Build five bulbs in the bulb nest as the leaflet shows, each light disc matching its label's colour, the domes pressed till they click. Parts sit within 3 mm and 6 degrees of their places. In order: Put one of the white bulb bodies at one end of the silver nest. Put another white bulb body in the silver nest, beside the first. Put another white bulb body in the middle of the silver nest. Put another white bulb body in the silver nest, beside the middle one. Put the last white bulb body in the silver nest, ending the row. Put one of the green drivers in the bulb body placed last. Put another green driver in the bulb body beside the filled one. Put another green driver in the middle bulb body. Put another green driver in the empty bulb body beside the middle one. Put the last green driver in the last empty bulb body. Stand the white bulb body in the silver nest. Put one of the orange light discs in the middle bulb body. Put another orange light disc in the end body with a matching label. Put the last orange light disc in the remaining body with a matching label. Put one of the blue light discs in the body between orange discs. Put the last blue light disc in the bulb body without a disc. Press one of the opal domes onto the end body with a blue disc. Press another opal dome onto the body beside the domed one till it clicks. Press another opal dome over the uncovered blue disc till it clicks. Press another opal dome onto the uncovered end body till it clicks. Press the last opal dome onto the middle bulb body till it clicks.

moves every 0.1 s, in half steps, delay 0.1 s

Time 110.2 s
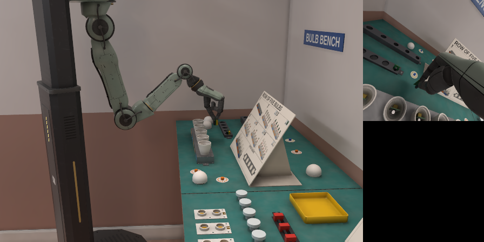C516 R537611666508600500599492491000t520549648i522564650m508554576r487552568e433605653

R454496408
R453496409
R455494410
R460496416
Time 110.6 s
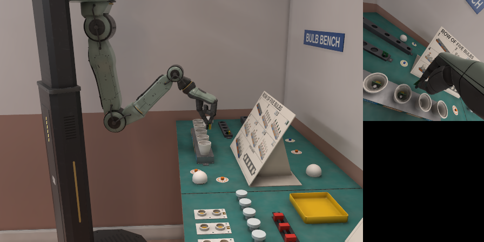C516 R527609646508600499599492491000t520549648i522564650m508554576r487552568e424607649

R470512441
R484522467
R495518485
hold
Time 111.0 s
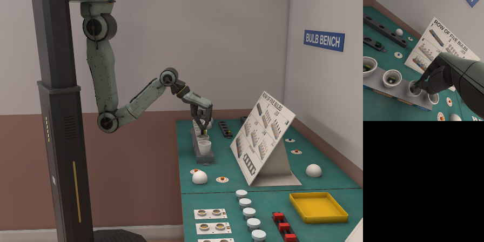C516 R521612634508600499599492490000t520549648i522564650m508554576r487552568e418607648

R500500500
hold
R498502499
R498518499
R497536501501500503500
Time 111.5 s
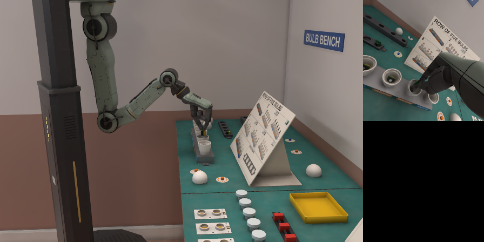C516 R521612634508600499599492490000t520549648i522564650m508554576r487552568e417607648

R497542501
R500540500499500502500
R500532500499500502500
R500522500
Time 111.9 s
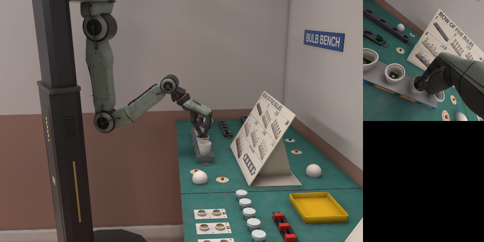C516 R521621634506600499599494490000t520549648i522564650m508554576r487552568e413607649

R500512500t502508498
hold
hold
hold
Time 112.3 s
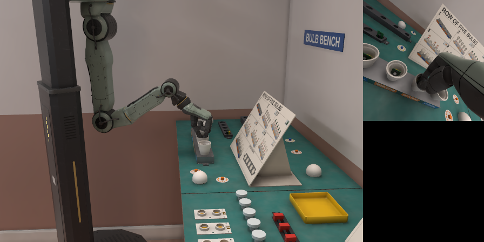C516 R521624634506600499599494490000t520549648i522564650m508554576r487552568e412607650

Rt501506498i501494498
Rt500502499i500498499
Rt500499500i500501500
hold
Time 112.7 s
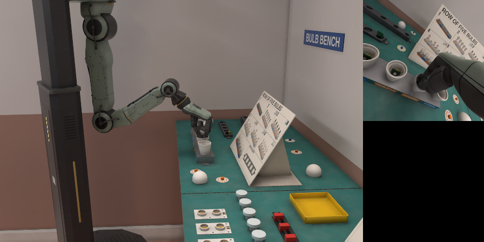C516 R521624634506600499599494490000t520548648i522565650m508554576r487552568e412607650

Rt500499500i500501500
Rt500498500i500501500
Rt500496500i499503500
Rt500495500i499504500
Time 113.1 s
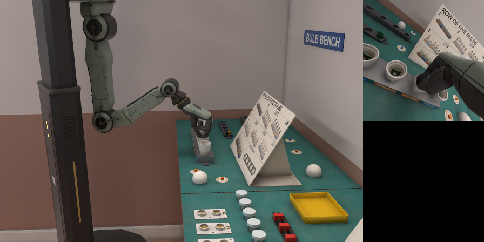C516 R521624634506600499599494490000t520548648i522566650m508554576r487552568e412607650

hold
Rt500495501i499504500
Ri499505501
Rt500494502
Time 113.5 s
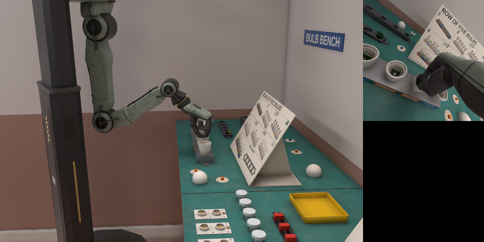C516 R521624634506600499599494490000t520546647i522567649m508554576r487552568e412607650

hold
Rt500493502i499505501
hold
R500498500t500489502i498509502m500499502r500499502
R500482500t500484502i498513502m500501505r500498506
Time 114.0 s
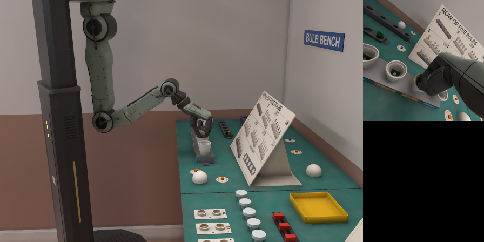C516 R521624634506600499599494490000t520547647i522568648m508554576r487552568e412607650

R501466503t500483502i498514502m500500506r500497508
R506458508t500485501i498512501m500497507r500498508
R514456522t499486502i498513502m500498507r500499506
R530472549t499485503i498514503m500500506
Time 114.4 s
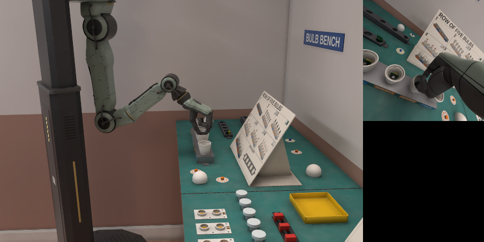C516 R521617635506600499599494490003t520540647i521571648m508553582r487549576e416607649

R546492573t499492502i499509502m499501505r500500502
R552500586t500502500i500500501m499500502r500500499
R552500586t500510497i501492498m500500497r500500496
R552500586501500498500t501513496i502488496m500500496
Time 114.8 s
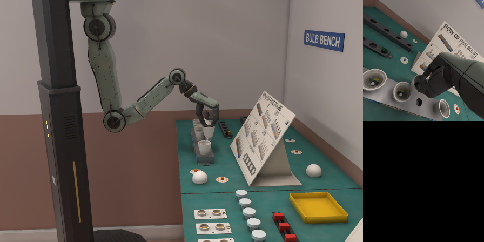C516 R530614649505600499599494490002t520541647i522572649m508552589r487549579e425607649

R552500586t499495501i499505501m500500502r500500502
R552500586t499489503m500500503
R552500586501500496500
R552500586m500500501
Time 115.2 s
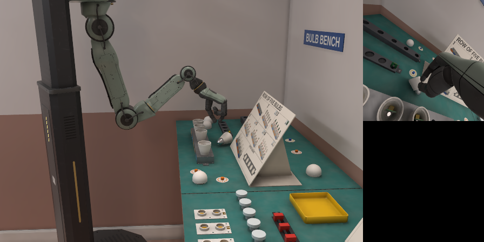C516 R542614668506600498599494490001t520542647i521572649m508552589r487549578e437605654

R551504584
R549516579
R541528570
R527538543
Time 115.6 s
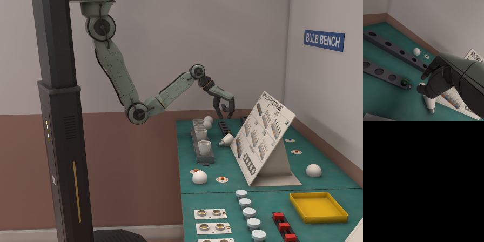C516 R553616687507600498599493490008t520537648i521575650m508552590r487549579e447601661

R511540517
R501526503
hold
hold
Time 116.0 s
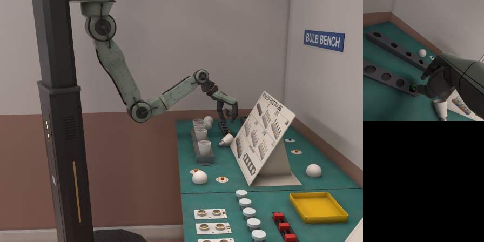C516 R557623693507600499599493490008t520537648i521575650m508552590r487549579e448600663

R500502500501500498500
hold
hold
R500512500
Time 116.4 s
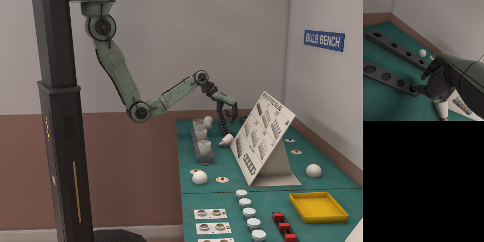C516 R557623693508600499599492490008t520537648i521575650m508552590r487549579e448600663

R500528500500498500500
R498536499
R498534499
R500526500
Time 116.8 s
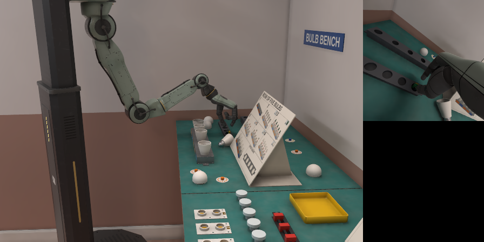C516 R557628693508600499599492491008t520537648i521575650m508552590r487549579e446601662

R500518500
R500510500
hold
hold
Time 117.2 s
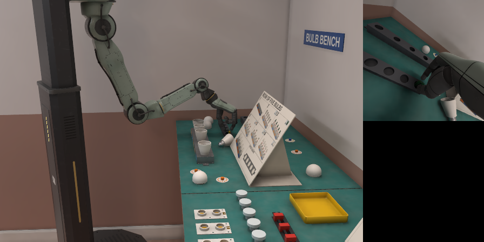C516 R557633693508600499599492491008t520537648i521575650m508552590r487549579e445602662

Rt500501500
Rt500504500i500497500
hold
Rt500504500i501496500
Rt500504500i501496500
